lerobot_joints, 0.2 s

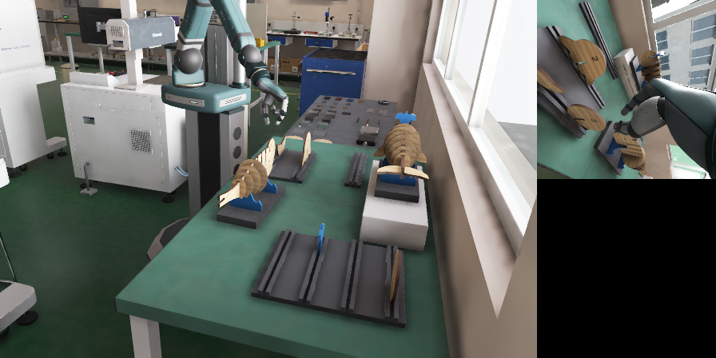R joints -70 23 115 -5 -44, 267 543 171, 49 14 -86, -24 97 2, 7, tips 15 31 125, 16 62 126, 7 43 74. Torso joints 649. Base. Camera 1402 1234 541, -78 -48 -40, -54 84 3
{"j1.pos": -70.3, "j2.pos": 22.7, "j3.pos": 114.7, "j4.pos": -5.0, "j5.pos": -43.8, "grip.pos": 8, "thumb_x.pos": 15.4, "thumb_y.pos": 30.7, "thumb_z.pos": 124.6, "index_x.pos": 15.6, "index_y.pos": 62.3, "index_z.pos": 125.8, "middle_x.pos": 6.6, "middle_y.pos": 43.5, "middle_z.pos": 73.9, "t1.pos": 649.1, "forward.pos": 0.0, "left.pos": 0.0, "turn_left.pos": 0.0}

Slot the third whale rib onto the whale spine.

{"j1.pos": -70.9, "j2.pos": 24.8, "j3.pos": 116.1, "j4.pos": -8.5, "j5.pos": -45.3, "grip.pos": 8, "thumb_x.pos": 15.6, "thumb_y.pos": 30.8, "thumb_z.pos": 124.6, "index_x.pos": 15.5, "index_y.pos": 62.4, "index_z.pos": 125.8, "middle_x.pos": 6.5, "middle_y.pos": 43.9, "middle_z.pos": 73.6, "t1.pos": 649.2, "forward.pos": 0.0, "left.pos": 0.0, "turn_left.pos": 0.0}
